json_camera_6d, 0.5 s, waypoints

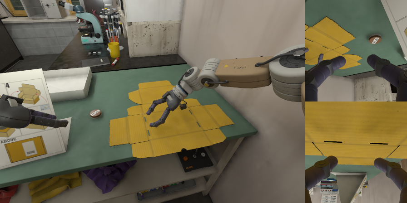R -7 69 586, -69 65 31, 22 60 -77, 52, tips 0 -35 146, 0 34 147. L -271 53 397, 25 24 94, -92 -24 31, 30, tips 0 24 146, 0 -23 146. Base. Head -12 38. Camera 463, 0 -79 -62
{"right": {"position": [-0.007, 0.069, 0.586], "rotation": [0.689, 0.464, 0.557, 0.216, 0.603, -0.768], "gripper": 0.052, "thumb": [0.000, -0.035, 0.146], "index": [0.000, 0.034, 0.147]}, "left": {"position": [-0.271, 0.053, 0.397], "rotation": [-0.301, 0.940, -0.159, -0.920, -0.242, 0.310], "gripper": 0.030, "thumb": [0.000, 0.024, 0.146], "index": [0.000, -0.023, 0.146]}, "base": [0.000, 0.000, 0.000], "head": [-0.208, 0.661]}

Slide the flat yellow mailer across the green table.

{"right": {"position": [-0.007, 0.092, 0.604], "rotation": [0.690, 0.464, 0.556, 0.212, 0.605, -0.768], "gripper": 0.052, "thumb": [0.000, -0.034, 0.145], "index": [0.000, 0.034, 0.147]}, "left": {"position": [-0.271, 0.053, 0.397], "rotation": [-0.301, 0.940, -0.159, -0.920, -0.241, 0.310], "gripper": 0.031, "thumb": [0.000, 0.024, 0.146], "index": [0.000, -0.024, 0.147]}, "base": [0.000, 0.000, 0.000], "head": [-0.208, 0.662]}
